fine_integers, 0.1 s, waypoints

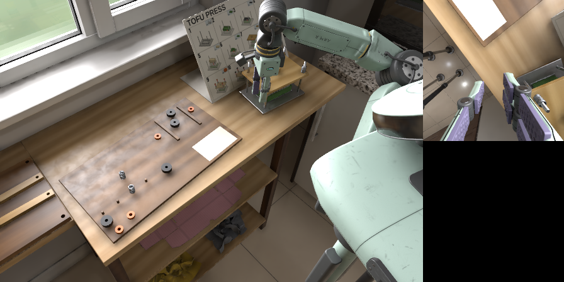R 607 24 176, 0 -1 -100, 96 -29 0, 28. Base. Camera -40 484 864, 59 -27 -76, -41 -91 1
60715,2423,17553,25174,18704,-60,2789,0,0,0

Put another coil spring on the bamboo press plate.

60294,5372,16899,25203,18741,33,2792,7,-46,0
